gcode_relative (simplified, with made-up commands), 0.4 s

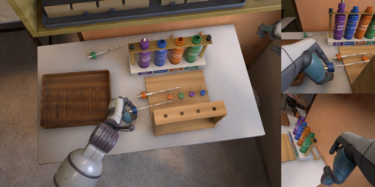R 737 -471 269, 23 21 -95, 70 64 31, 28, tips 24 24 133, 25 91 135, 9 54 93. L 591 76 62, 10 -51 -85, -98 -19 0, 15, tips 21 -33 153, 23 -81 155, 9 -56 78. Base. Camera 263 77 1195, 33 -4 -94, -13 -99 0

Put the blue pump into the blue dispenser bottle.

T1 G91 G1 X0.0 Y0.0 Z0.0 A0.0 B0.0 C0.0 S27.9
T2 G91 G1 X17.5 Y-10.2 Z40.1 A7.0 B-2.7 C-4.3 S0.0
T2 M100 (thumb) 1.1 -0.9 0.1
